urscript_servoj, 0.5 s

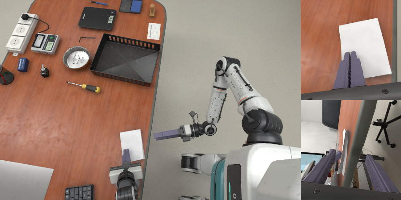R joints 29 68 -106 126 -75 -68 32, 376 -212 746, 95 27 -17, -16 -5 -99, 70. L joints 77 17 -97 85 -99 38 -4, 514 -114 758, 20 -62 -76, -95 -30 -1, 2. Torso joints 266. Camera 396 -53 1683, 4 -35 -94, -99 -14 1
servoj([0.5054, 1.1872, -1.8422, 2.1965, -1.3118, -1.1908, 0.5530]) # right
rq_move(116) # right
servoj([1.3468, 0.2998, -1.6970, 1.4839, -1.7278, 0.6588, -0.0775]) # left
rq_move(251) # left
set_torso([0.266])

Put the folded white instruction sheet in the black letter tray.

servoj([0.5063, 1.1880, -1.8419, 2.1974, -1.3107, -1.1898, 0.5527]) # right
servoj([1.3322, 0.2602, -1.7321, 1.6687, -1.9943, 0.6902, 0.2526]) # left
rq_move(237) # left
